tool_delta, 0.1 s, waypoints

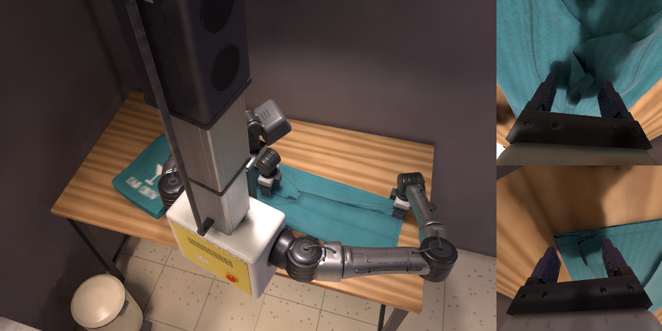R 485 1416 859, 2 100 5, -42 6 -91, 70. L -3 1411 976, 2 100 5, 42 -5 91, 70. Base. Camera 1450, -5 79 61, 100 6 0

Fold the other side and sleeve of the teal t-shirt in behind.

R498500500492500500500 L497503500505500500500 B499500500
